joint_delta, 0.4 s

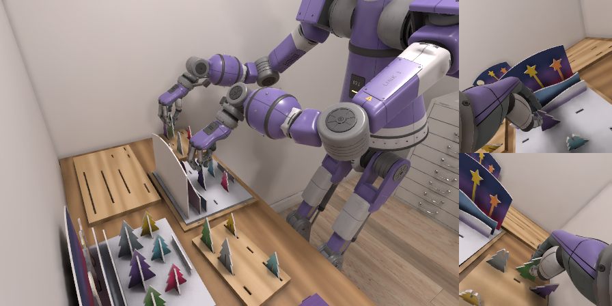R joints 30 39 -5 90 44 -61 -6, 527 -352 909, 9 1 -100, 98 16 9, 0, tips 15 40 124, 23 53 125, 6 53 125, -10 40 63. L joints 67 8 -79 86 11 -86 87, 503 -65 896, 9 -3 -100, -98 -19 -8, 13, tips 14 -33 124, 24 -61 125, 6 -60 125, -10 -42 61. Torso joints 507. Base. Camera 697 573 1337, -35 -78 -52, -92 39 3

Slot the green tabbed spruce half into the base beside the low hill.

R535501488611470390595500t501513495i499493497m499493496r500500495 L519597524633540440488501t500500500i500500500m500500500r500502505 B500500500
